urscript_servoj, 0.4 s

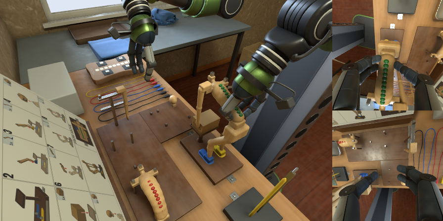R joints -5 12 98 48 -102 97, 535 -86 255, 8 13 -99, 16 -98 -12, 41, tips 0 -29 146, 12 28 147, -12 29 147. L joints -12 -21 129 -4 -73 -158, 367 143 231, -8 -15 -99, 99 10 -9, 27, tips 0 21 143, 12 -21 145, -12 -25 146. Torso joints 816. Base. Camera 669 382 558, -30 -66 -69, -92 40 2
servoj([-0.0820, 0.2019, 1.7052, 0.8423, -1.7732, 1.7009]) # right
rq_move(173) # right
set_thumb([0.000, -0.029, 0.146]) # right
set_index([0.012, 0.028, 0.147]) # right
set_middle([-0.012, 0.029, 0.147]) # right
servoj([-0.2134, -0.3639, 2.2549, -0.0768, -1.2749, -2.7654]) # left
rq_move(201) # left
set_thumb([0.000, 0.021, 0.143]) # left
set_index([0.012, -0.021, 0.145]) # left
set_middle([-0.012, -0.025, 0.146]) # left
set_torso([0.816])
set_base([0.000, 0.000, 0.0000])

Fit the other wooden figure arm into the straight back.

servoj([0.0928, 0.2770, 1.4677, 0.8910, -1.7302, 1.4515]) # right
rq_move(172) # right
servoj([-0.2139, -0.3684, 2.2444, -0.0774, -1.2624, -2.7643]) # left
rq_move(231) # left
set_thumb([0.000, -0.004, 0.132]) # left
set_index([0.012, -0.002, 0.138]) # left
set_middle([-0.012, 0.000, 0.137]) # left
